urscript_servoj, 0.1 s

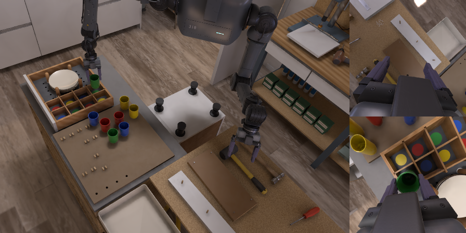R joints 5 93 -94 91 17 13 62, 131 -598 150, 30 17 -94, 50 -86 0, 57. L joints 10 -3 8 110 -3 -90 -6, 559 280 355, 50 0 -87, 0 -100 1, 94. Torso joints 630. Camera 1307 22 1443, -63 -5 -78, -22 97 11
servoj([0.0939, 1.6311, -1.6421, 1.5856, 0.2881, 0.2204, 1.0796]) # right
rq_move(99) # right
servoj([0.1741, -0.0549, 0.1367, 1.9233, -0.0438, -1.5707, -0.1012]) # left
rq_move(0) # left
set_torso([0.630])

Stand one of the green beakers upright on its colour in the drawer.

servoj([0.0896, 1.5655, -1.6410, 1.5142, 0.2928, 0.2250, 1.0863]) # right
rq_move(116) # right
